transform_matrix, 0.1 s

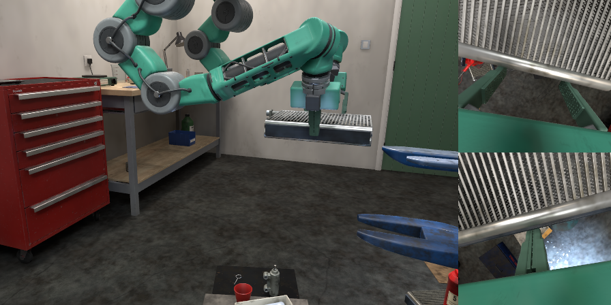R 351 -122 638, 1 31 -95, 100 -1 0, 0. L 350 129 651, 0 -29 -96, -100 0 0, 104. Base. Camera 452 -1038 830, -33 91 -26, 94 34 1
right matrix: 0.008 1.000 0.007 0.351 0.952 -0.009 0.305 -0.122 0.305 0.004 -0.952 0.638; gripper: 0.000
left matrix: 0.002 -1.000 0.003 0.350 -0.956 -0.003 -0.294 0.129 0.294 -0.002 -0.956 0.651; gripper: 0.104
base: 0.000 0.000 0.000

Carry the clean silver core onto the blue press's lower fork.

right matrix: 0.000 1.000 0.002 0.350 0.939 -0.001 0.343 -0.110 0.343 0.002 -0.939 0.618
left matrix: 0.000 -1.000 0.002 0.349 -0.939 -0.001 -0.343 0.116 0.343 -0.002 -0.939 0.632
